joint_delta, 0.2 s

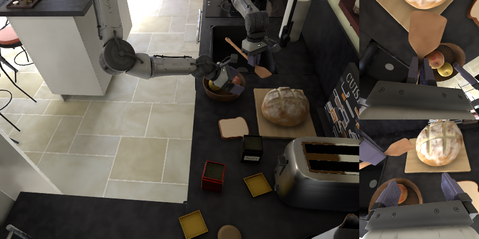R joints 36 34 -81 91 -10 -23 -116, 505 -69 1015, 64 55 -53, 65 -76 0, 94. L joints 32 13 -51 84 30 -88 -157, 510 63 1035, 13 -6 -99, -41 -91 0, 10. Torso joints 643. Base. Camera 836 -824 1729, -43 49 -76, 79 61 -6

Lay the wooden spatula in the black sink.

R500500500500500501500500 L500500500500500499500491 B500500501
